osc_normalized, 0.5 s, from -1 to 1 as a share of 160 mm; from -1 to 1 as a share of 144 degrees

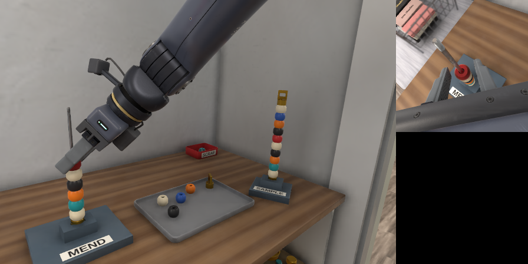R 549 213 158, 42 58 -70, 81 -58 1, 41. Base. Camera 104 268 314, 80 -55 -24, -56 -83 4

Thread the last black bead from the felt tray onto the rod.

[-0.077, -0.120, -0.012, 0.000, 0.000, 0.000, 0.24, 0.000, 0.000, 0.000]
